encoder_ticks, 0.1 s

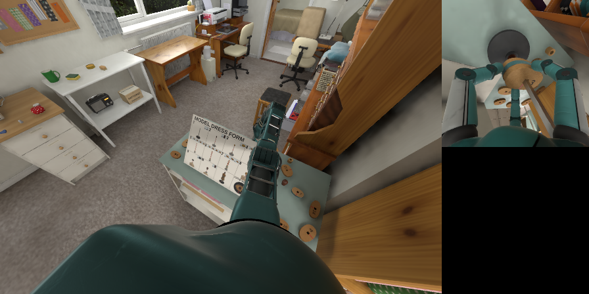R joints -11 58 42 19 -96 101, 643 92 896, 2 -36 -93, 4 -93 36, 59, tips 0 -33 152, 35 20 153, -34 20 152. Torso joints 644. Base. Head 32 52. Camera 94 40 1532, 52 32 -79, 53 -85 0
1922,2703,2531,2261,951,3197,59,0,-33,152,35,20,153,-34,20,152,644,0,0,2048,2412,2641

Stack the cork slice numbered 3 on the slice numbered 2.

1922,2703,2531,2261,951,3197,67,0,-43,153,37,21,153,-37,22,153,644,0,0,2048,2410,2641
